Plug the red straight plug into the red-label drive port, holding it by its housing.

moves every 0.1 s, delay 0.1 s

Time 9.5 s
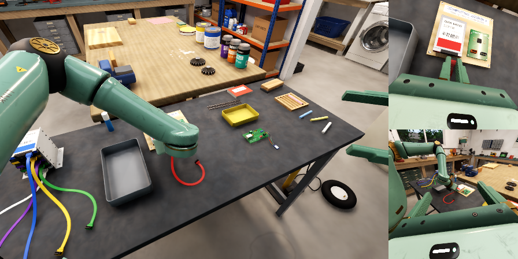C544 R566555312407507536533474591110e608596237 L477620357473574562590497543013e432539328

L498499503500500499500
L498499503
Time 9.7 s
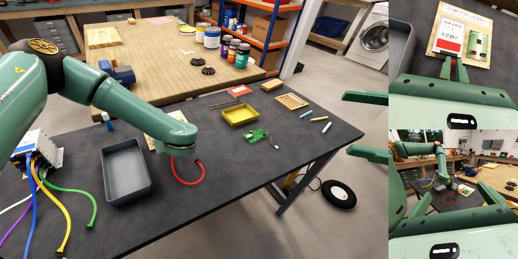C544 R566555312407507536533474591110e608596237 L477620358474574562590496543013e431539328

L498499503501500499500
L497499504
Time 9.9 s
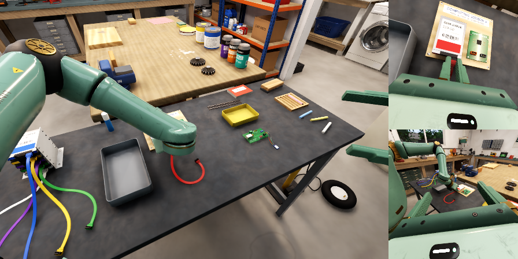C544 R566555312407507536533474591110e608596237 L476620358474574562590495543013e430539327

L497499505502500500500
L497499506
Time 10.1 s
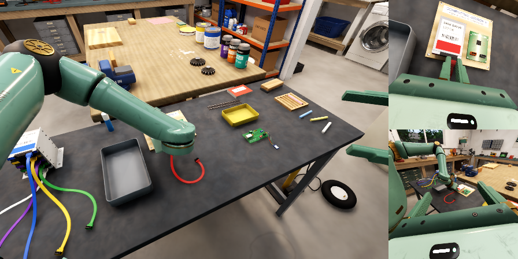C544 R566555312407507536533474591110e608596237 L476620359475574562590495543013e429539328

L497499506501499503500
L497499507500499504500
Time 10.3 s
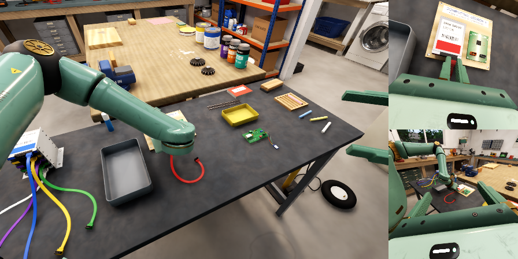C544 R566555313407507536533474591110e608596237 L476620359475574562590495543013e429539328

L497499507500500505500
L497499506501500504500
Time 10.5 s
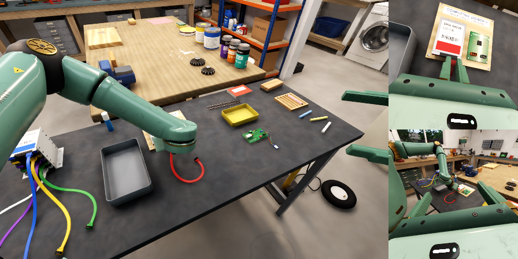C544 R566555313407507535533474591110e608596237 L476620359472574561590499543013e430539328

L496499507
L496499508503500499500
